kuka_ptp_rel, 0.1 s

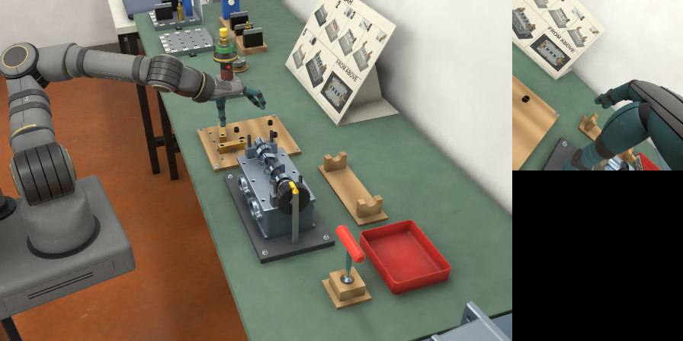R joints 90 -66 72 130 103 46 -51, 503 41 158, 33 1 -94, 93 -17 33, 81, tips 13 -9 104, 20 84 106, 5 88 105. Torso joints 516. Base. Camera 54 -956 784, 35 73 -59, 89 -46 -4

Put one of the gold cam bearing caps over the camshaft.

PTP_REL {A1 0.74, A2 -0.77, A3 2.08, A4 -3.29, A5 -3.86, A6 1.40, A7 5.24}
SET_torso({t1 -1.3})
